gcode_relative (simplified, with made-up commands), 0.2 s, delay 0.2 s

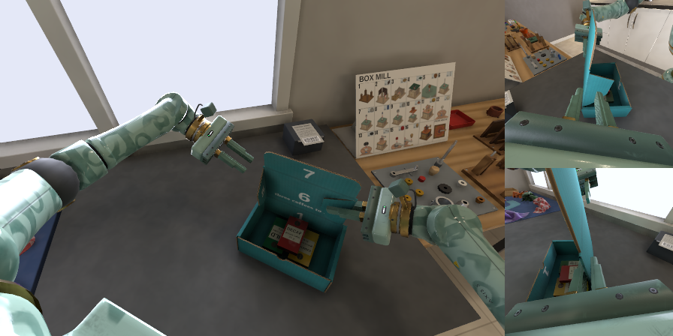R 508 1 158, 10 92 -37, 97 -1 23, 9. L 508 228 206, 0 -89 -45, -95 14 -27, 23. Base. Head 25 46. Camera 128 34 630, 63 29 -72, 42 -91 0

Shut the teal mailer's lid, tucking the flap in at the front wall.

T1 G91 G1 X-17.1 Y0.0 Z-11.9 A-0.4 B-13.7 C0.1 S5.3
T2 G91 G1 X-19.4 Y-0.5 Z4.9 A6.0 B-16.8 C-10.0 S8.8
